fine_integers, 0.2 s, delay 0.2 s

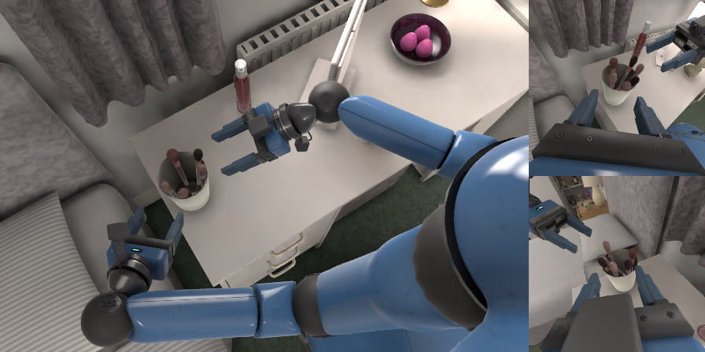R 409 420 186, -9 90 -42, 100 10 1, 64. L 302 559 184, 78 -29 -56, -35 -94 0, 64. Camera 50 411 982, 35 -7 -93, -19 -98 0
40893,41966,18607,-14316,-15867,-9173,6400,30188,55904,18397,25942,-4651,13790,6400

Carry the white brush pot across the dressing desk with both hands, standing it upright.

40905,42016,14771,-14318,-15863,-9167,6400,30199,55932,14536,25952,-4649,13791,6400
